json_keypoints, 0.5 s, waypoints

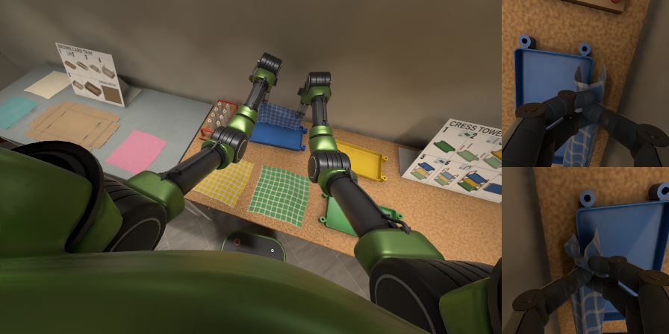R 791 -84 134, 0 10 -100, -100 1 0, 0, tips 0 -2 143, 12 11 143, -12 6 146. L 791 105 168, 0 9 -100, 100 2 0, 0, tips 0 6 140, 12 2 141, -12 6 144. Base. Camera 99 14 774, 45 10 -89, 22 -97 0
{"right": {"points": [790.8, -95.7, 253.5, 800.9, -84.2, 134.0, 780.9, -84.0, 134.0], "thumb": [0.0, -1.8, 143.4], "index": [11.5, 11.2, 142.6], "middle": [-11.5, 5.8, 146.3]}, "left": {"points": [791.7, 94.7, 287.8, 801.5, 105.1, 168.3, 781.5, 104.7, 168.3], "thumb": [0.0, 5.7, 139.9], "index": [11.5, 1.6, 141.2], "middle": [-11.5, 5.6, 143.6]}, "base": [0.0, 0.0, 0.000]}

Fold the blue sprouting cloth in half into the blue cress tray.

{"right": {"points": [795.2, -97.2, 249.4, 805.2, -85.3, 130.0, 785.2, -85.0, 130.0], "thumb": [0.0, 25.0, 124.5], "index": [11.5, -1.5, 136.7], "middle": [-11.5, -20.4, 131.0]}, "left": {"points": [795.9, 94.8, 283.9, 805.8, 104.0, 164.3, 785.8, 103.6, 164.3], "thumb": [0.0, -11.7, 129.8], "index": [11.5, 12.7, 134.3], "middle": [-11.5, 23.6, 132.1]}, "base": [-0.4, -0.1, 0.001]}
